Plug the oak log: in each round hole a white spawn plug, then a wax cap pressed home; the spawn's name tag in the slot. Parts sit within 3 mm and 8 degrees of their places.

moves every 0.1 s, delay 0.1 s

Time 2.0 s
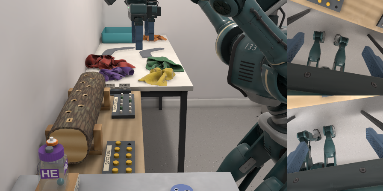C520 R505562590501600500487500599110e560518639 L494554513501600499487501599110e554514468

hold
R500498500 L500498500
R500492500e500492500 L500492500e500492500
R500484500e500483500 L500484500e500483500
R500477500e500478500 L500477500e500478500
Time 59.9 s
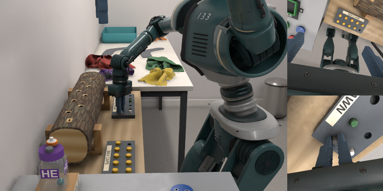C520 R475640582500600500556500583011e518556636 L474527456501600499481501598110e535483413

R500502499500500500495
hold
R501500499
R501491499
R500479498
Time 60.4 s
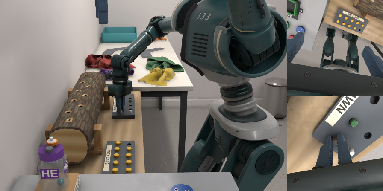C520 R475640582500600500556500583010e518556636 L474527456501600499481501598110e535483413

R494467490
R490461480
R486462471
R483466467
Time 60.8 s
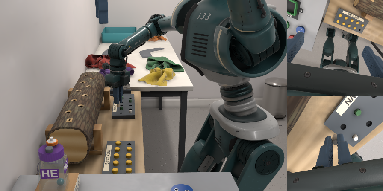C520 R472626576499600500556501583010e516555636 L474527456501600499481501598110e535483413

R482470464e466512478
R481473462
R480475460
R480477459
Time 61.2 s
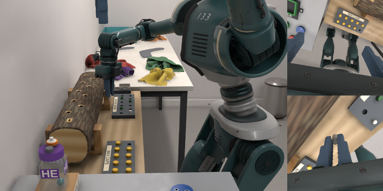C520 R464614560500600500556500583010e503559627 L474527456501600499481501598110e535483413

R479479458
R479481457
R479483456
R479485456
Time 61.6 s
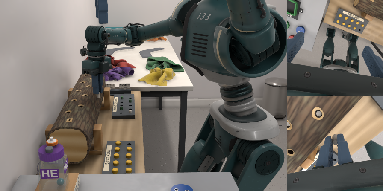C520 R455605542500600500556500583010e488563612 L474527456501600499481501598110e535483413

R478487456e473487459
R478490457e476484460
R482493466
R489497477
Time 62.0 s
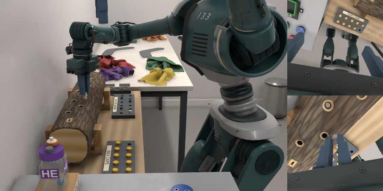C520 R447600524500600500556500583010e476559594 L474527456501600499481501598110e535483413

R494499490
R498500497
hold
hold
R500509501
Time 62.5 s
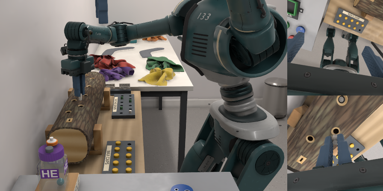C520 R444600520500600500556500583010e474558588 L474527456501600499481501598110e535483413

R500517501
R500520501
R500517500
R500513500
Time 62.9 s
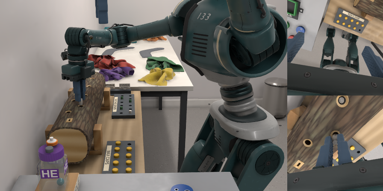C520 R444605520500600500556500583010e475560588 L474527456501600499481501598110e535483413

R500508500500500500510
R499503500500500500508
hold
hold
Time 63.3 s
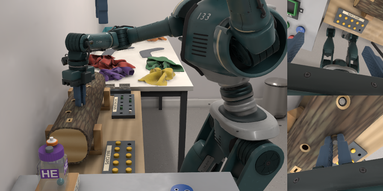C520 R444609520500600500556500583011e475562588 L474527456501600499481501598110e535483413

hold
hold
hold
hold
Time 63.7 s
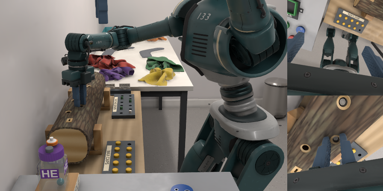C520 R444609520500600500556500583019e475562588 L474527456501600499481501598110e535483413

R501490500
R503482503500500500505
R512486518
R523496535
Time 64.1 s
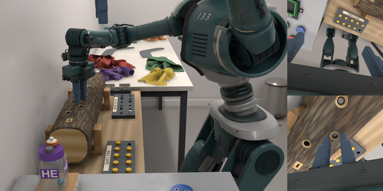C520 R445604521499600500556500583023e475560589 L474527456501600499481501598110e535483413

R529504544
R529507544
R529511543
R528513543
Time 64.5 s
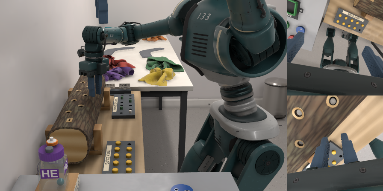C520 R457606539499600500556501583024e483560606 L474527456501600499481501598110e535483413

R528515543
R528517542
R527520541
R526522540
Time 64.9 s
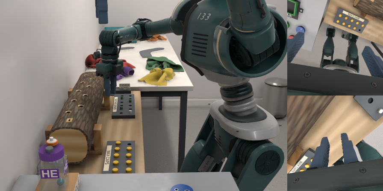C520 R469612557499600500556501583024e498559624 L474527456501600499481501598110e535483413

R525525539
R525528538
R524531536
R521533532
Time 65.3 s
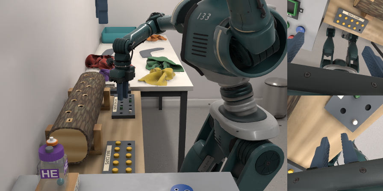C520 R479623574500600500556500583024e515552636 L474527456501600499481501598110e535483413

R514529523
R508521513
R503511505
R501504501
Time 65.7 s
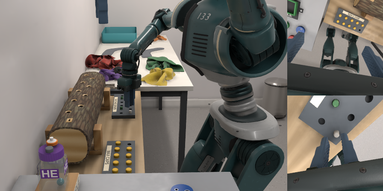C520 R485634582500600500556500583024e523549639 L474527456501600499481501598110e535483413

hold
hold
R500509500
R500517500
R500516500
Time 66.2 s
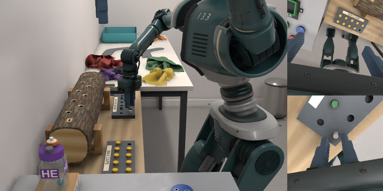C520 R485636582500600500556500583024e523549639 L474527456501600499481501598110e535483413

R500509500500500500484
R500504499
R500503500
hold
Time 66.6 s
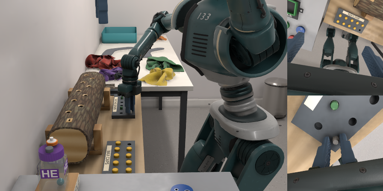C520 R485640582500600500556500583014e521552638 L474527456501600499481501598110e535483413

R500501500500500500494
R500501500500500500495
R500500500500500500495
R500491500
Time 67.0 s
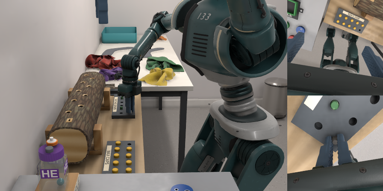C520 R485641582500600500556500583010e521552638 L474527456501600499481501598110e535483413

R499479498
R493466489
R486460477
R479461468
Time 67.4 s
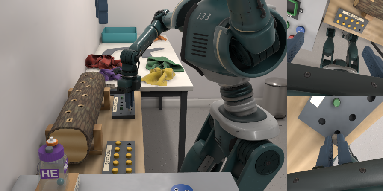C520 R484633580499600500556501583010e522550639 L474527456501600499481501598110e535483413

R476465463
R474470460e459517476
R474473458e456514471
R472476457
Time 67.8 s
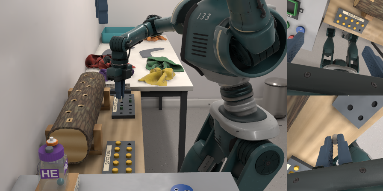C520 R474617565500600500556500583011e509556632 L474527456501600499481501598110e535483413

R472478456
R472479456
R471481455
R471484455
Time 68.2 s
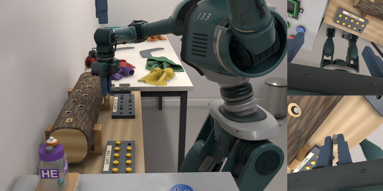C520 R462608547500600500556500583011e490560616 L474527456501600499481501598110e535483413

R471486454
R470488454
R470490453
R469493453
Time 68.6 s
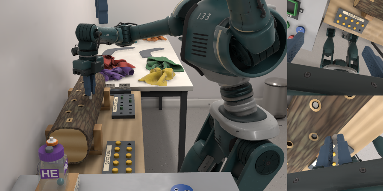C520 R450602527500600500556500583011e477560596 L474527456501600499481501598110e535483413

R470495455
R477498464
R485501476
R492502489
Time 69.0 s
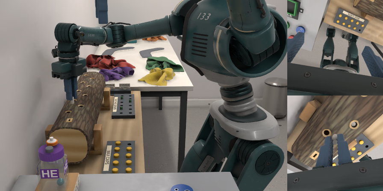C520 R439599509500600500556499583011e471557575 L474527456501600499481501598110e535483413

hold
hold
hold
hold
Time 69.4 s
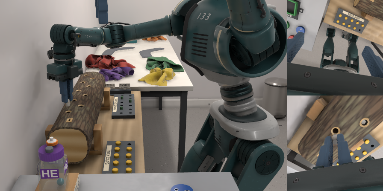C520 R437600506499600500556500583011e470556572 L474527456501600499481501598110e535483413

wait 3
R499508500
R499516500
R500520500
R500518500
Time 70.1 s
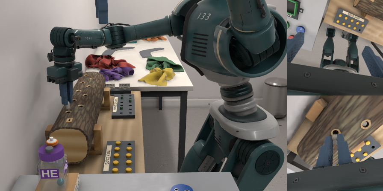C520 R436603506500600500556500583011e471558572 L474527456501600499481501598110e535483413

R500512501
R500507500500501500510
R500503500500501500508
hold
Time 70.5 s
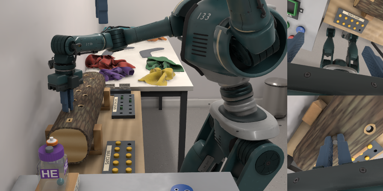C520 R436608506500600500556500583012e471560573 L474527456501600499481501598110e535483413

hold
hold
hold
hold
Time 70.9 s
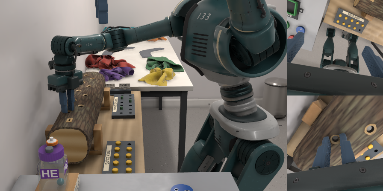C520 R436609506500600500557500582019e471560573 L474527456501600499481501598110e535483413

hold
hold
hold
hold
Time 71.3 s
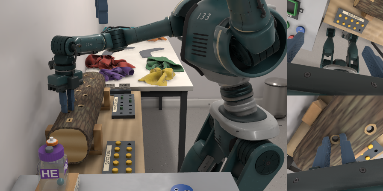C520 R436609506500600500557500582019e471560573 L474527456501600499481501598110e535483413

hold
hold
hold
hold
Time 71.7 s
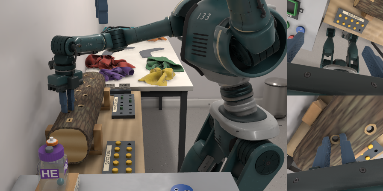C520 R436609506500600500557500582019e471560573 L474527456501600499481501598110e535483413

hold
hold
R500491500 L502500491
R503482497500499500510 L504500480500499500500
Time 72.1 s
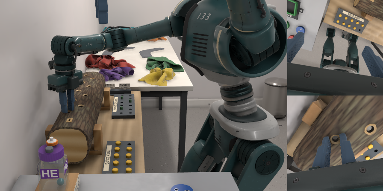C520 R436609506500600500557500582019e471560573 L474527456501600499481501598110e535483413

R516484485500498500500 L506500467500498500500
R530493471500496500500 L508500458e518509477
R537501464500496500500 L509500453500498500500e520510477
R538505463500496500500 L509500453e516516475
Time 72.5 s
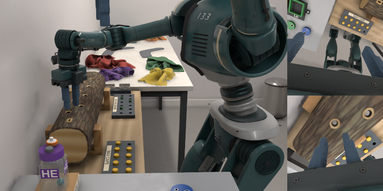C520 R443603501500600500554501584029e471559570 L476527443501600499479501598110e540486405

R538511464500495499500 L508501454500498500500e513521474
R537515464500495499500 L508501454
R536519465500496500500 L508501454499498500500
R534522467500496500500 L508500456
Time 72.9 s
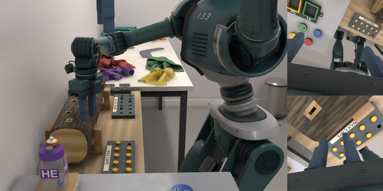C520 R459607485500600500549500587029e472562559 L480527424501600500477500597110e547493395

R531528470500495500500 L507500465500499500500
R529533472500495500500 L505500476500499500500
R525538476500496500500e514521478 L502500488
R521541480499496500500 Le502497502
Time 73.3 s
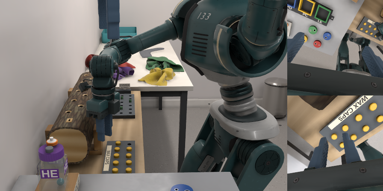C520 R472619472500600500543500590029e476567547 L483527409500600500475500597110e551499390

R513535488499496500500
R505524494500497500500
R501512498
hold
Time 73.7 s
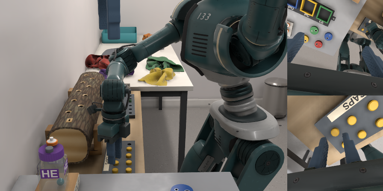C520 R478633466500600500538500593029e481574541 L483527408500600500475501597110e552498390

hold
R500500501
R500502500
R499512501
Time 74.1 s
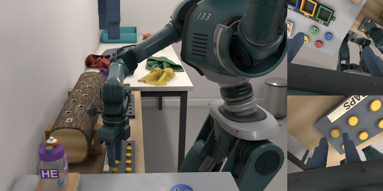C520 R478634466500600500538500593029e481575541 L483527408500600499475501597110e552498390

R499522501
R499519501
R500510500499500500482
R500505500
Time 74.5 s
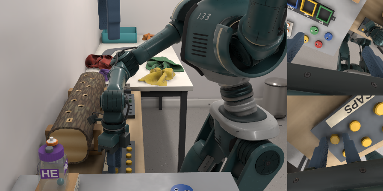C520 R478640467500600500538500593029e482577541 L483527408500600499475501597110e552498390

hold
R500501500
R500501500500500500491
R500501500500500500492
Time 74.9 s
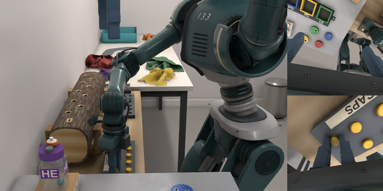C520 R478641467500600500538500593017e482578541 L483527408500600499475501597110e552498390

R500500500
R500491500
R499479501
R493465506
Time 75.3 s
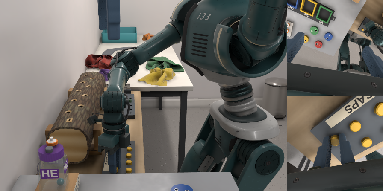C520 R478639467500600499538501593017e482577542 L483527408500600499475501597110e552498390

R486456513
R480455520
R476459524e487482521
R473463527e489484522
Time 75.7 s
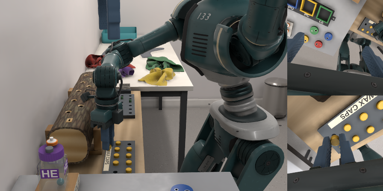C520 R472622473500600499538501593017e477570547 L483527408500600499475501597110e552498390

R471466528
R468469530
R467473532
R466478534
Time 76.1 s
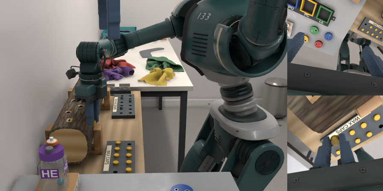C520 R459608485500600499538501593017e472562557 L483527408500600499475501597110e552498390

R464482535
R463489536
R463494535
R471499528
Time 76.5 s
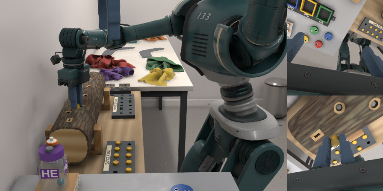C520 R444601500500600499538500593017e470557568 L483527408500600499475501597110e552498390

R480502519
R491503509
hold
hold
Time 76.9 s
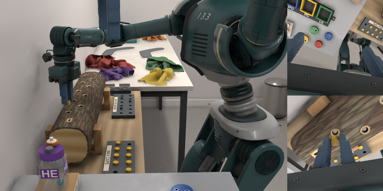C520 R437602507500600499538500593017e470556573 L483527408500600499475501597110e552498390

R500500499
hold
R500501500
R500509500
R500516500
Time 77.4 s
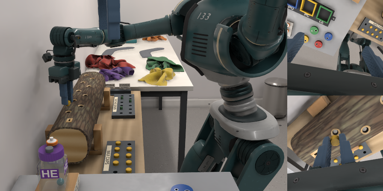C520 R437602506500600499538501593017e470556573 L483527408500600499475501597110e552498390

R500516499
R500511499
R500507500
R500503500500500500510
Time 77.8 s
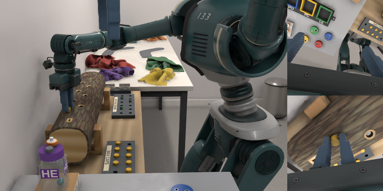C520 R437608506500600500538500593017e471558573 L483527408500600499475501597110e552498390

R500501500500500500508
hold
R500500500
R500498500
R500490500
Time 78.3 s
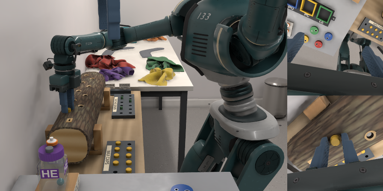C520 R437608506500600500538500593025e471559573 L483527408500600499475501597110e552498390

R500482500500500500475
R500487500
R500497500
R500504500
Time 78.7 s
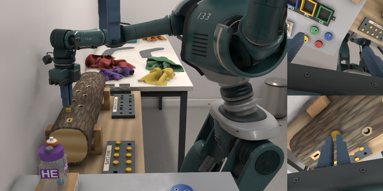C520 R437603506500600500538500593003e471556573 L483527408500600499475501597110e552498390

R500507500
R500510500
R500512500
R500513500
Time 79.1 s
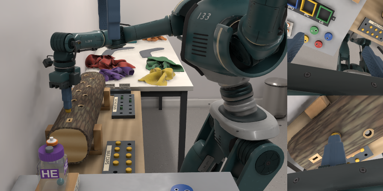C520 R437606506500600500538500593000e471557573 L483527408500600499475501597110e552498390

R500516500
R500517500
hold
hold
R500499500
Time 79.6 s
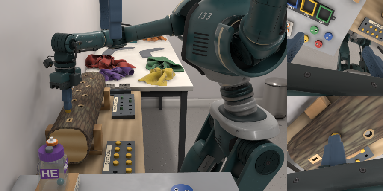C520 R437607506499600500538501593000e471558573 L484527408500600499475501597110e552498390

R503484497500500499528e499496498
R518483485
R536492473
R545505467
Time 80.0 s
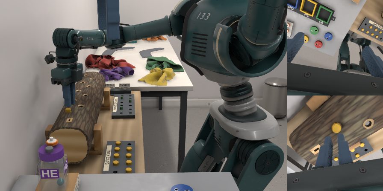C520 R441602502500600500538500593016e471557572 L483527408500600499475501597110e552498390

R544511466
R543516466
R542519467
R541524469
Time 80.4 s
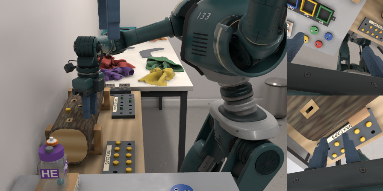C520 R460607488500600500538500593028e471561563 L483527408500600499475501597110e552498390

R540526469
R539530470
R537533472
R533537474e515522475
